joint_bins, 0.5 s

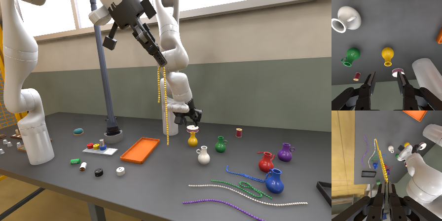R joints 46 27 20 61 -40 77 42, 471 139 421, 0 57 -82, -92 32 22, 4. L joints 22 24 3 122 16 61 -159, 289 335 144, -31 39 -87, -78 -62 0, 46. Camera 883 -5 397, -90 34 -28, 36 93 -5

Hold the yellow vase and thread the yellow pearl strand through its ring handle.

128 128 128 128 128 128 128 0 126 139 132 147 135 97 124 137
